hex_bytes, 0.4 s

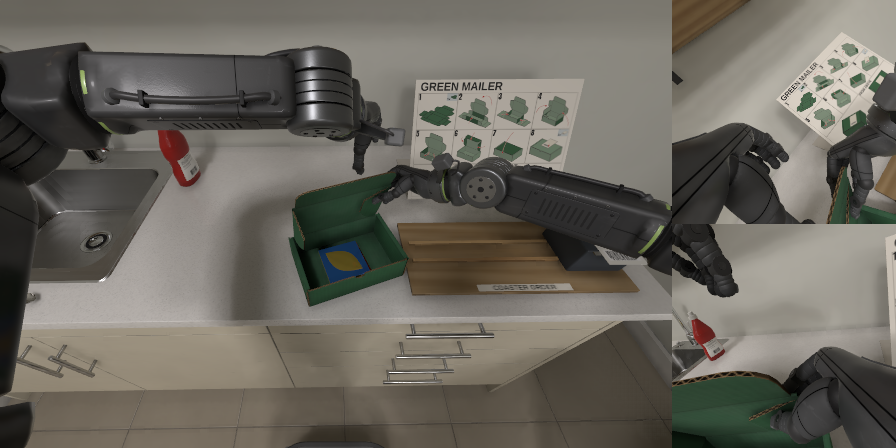R 78 377 420, -83 55 -12, -10 7 99, 2, tips 8 29 104, 17 40 102, 3 48 104, -9 54 101, -23 45 92. L 52 264 404, 14 96 23, -33 27 -90, 61, tips 13 1 102, 18 -73 106, 4 -73 105, -11 -74 102, -23 -75 92. Base. Head 0 48. Camera 1448, 0 74 67, 100 0 0

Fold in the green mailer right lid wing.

800800800800800800FFF8008008008047EA7E980080080080080080080080080085FC82707757708A095368017F080C800800800800800800800800800800800800800800800800800
